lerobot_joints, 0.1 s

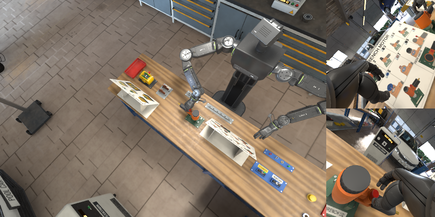R joints 78 47 -105 108 34 -65 90, 535 -188 161, 0 0 -100, 99 -17 0, 28, tips 13 19 104, 20 60 105, 5 60 105, -8 34 55, -18 33 49. L joints 46 98 -82 130 -3 -19 76, 413 341 217, 34 0 -94, -87 38 -31, 34, tips 12 -16 104, 20 -62 106, 6 -62 105, -9 -34 55, -18 -33 50. Torso joints 918. Base. Camera 967 95 1548, -20 -31 -93, -65 75 -12
{"right_j1.pos": 78.5, "right_j2.pos": 47.5, "right_j3.pos": -105.3, "right_j4.pos": 108.1, "right_j5.pos": 34.4, "right_j6.pos": -64.7, "right_j7.pos": 90.1, "right_grip.pos": 35, "right_thumb_x.pos": 12.6, "right_thumb_y.pos": 19.2, "right_thumb_z.pos": 104.3, "right_index_x.pos": 20.1, "right_index_y.pos": 59.8, "right_index_z.pos": 105.5, "right_middle_x.pos": 5.3, "right_middle_y.pos": 59.5, "right_middle_z.pos": 105.4, "right_ring_x.pos": -8.2, "right_ring_y.pos": 34.2, "right_ring_z.pos": 55.0, "right_little_x.pos": -18.4, "right_little_y.pos": 33.3, "right_little_z.pos": 49.2, "left_j1.pos": 46.2, "left_j2.pos": 98.5, "left_j3.pos": -82.1, "left_j4.pos": 130.4, "left_j5.pos": -3.1, "left_j6.pos": -19.1, "left_j7.pos": 75.8, "left_grip.pos": 42, "left_thumb_x.pos": 12.1, "left_thumb_y.pos": -16.2, "left_thumb_z.pos": 104.0, "left_index_x.pos": 19.7, "left_index_y.pos": -62.5, "left_index_z.pos": 105.8, "left_middle_x.pos": 5.7, "left_middle_y.pos": -62.2, "left_middle_z.pos": 105.1, "left_ring_x.pos": -8.7, "left_ring_y.pos": -34.0, "left_ring_z.pos": 55.2, "left_little_x.pos": -17.7, "left_little_y.pos": -32.9, "left_little_z.pos": 49.9, "t1.pos": 917.5, "forward.pos": 0.0, "left.pos": 0.0, "turn_left.pos": 0.0}

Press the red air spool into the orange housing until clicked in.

{"right_j1.pos": 77.3, "right_j2.pos": 47.0, "right_j3.pos": -105.5, "right_j4.pos": 107.1, "right_j5.pos": 33.2, "right_j6.pos": -64.0, "right_j7.pos": 90.7, "right_grip.pos": 34, "right_thumb_x.pos": 12.5, "right_thumb_y.pos": 19.4, "right_thumb_z.pos": 104.3, "right_index_x.pos": 20.0, "right_index_y.pos": 60.0, "right_index_z.pos": 105.3, "right_middle_x.pos": 5.2, "right_middle_y.pos": 59.4, "right_middle_z.pos": 105.4, "right_ring_x.pos": -8.2, "right_ring_y.pos": 34.2, "right_ring_z.pos": 55.1, "right_little_x.pos": -17.5, "right_little_y.pos": 32.5, "right_little_z.pos": 49.7, "left_j1.pos": 46.2, "left_j2.pos": 98.5, "left_j3.pos": -82.1, "left_j4.pos": 130.4, "left_j5.pos": -3.2, "left_j6.pos": -19.1, "left_j7.pos": 75.8, "left_grip.pos": 42, "left_thumb_x.pos": 12.0, "left_thumb_y.pos": -16.0, "left_thumb_z.pos": 104.0, "left_index_x.pos": 19.7, "left_index_y.pos": -62.5, "left_index_z.pos": 105.8, "left_middle_x.pos": 5.7, "left_middle_y.pos": -62.2, "left_middle_z.pos": 105.1, "left_ring_x.pos": -8.7, "left_ring_y.pos": -34.0, "left_ring_z.pos": 55.1, "left_little_x.pos": -17.3, "left_little_y.pos": -32.9, "left_little_z.pos": 50.1, "t1.pos": 917.5, "forward.pos": 0.0, "left.pos": 0.0, "turn_left.pos": 0.0}
